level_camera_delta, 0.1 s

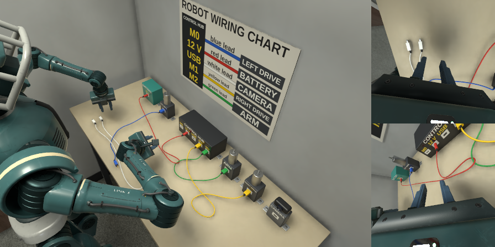R -150 832 738, 32 59 74, 49 57 -66, 34. L -411 858 995, -6 98 17, 95 0 31, 34. Base. Camera 954, 0 70 72, 100 0 0

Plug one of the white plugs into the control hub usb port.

R500500500500500500500 L455507500486469494500 B500500500
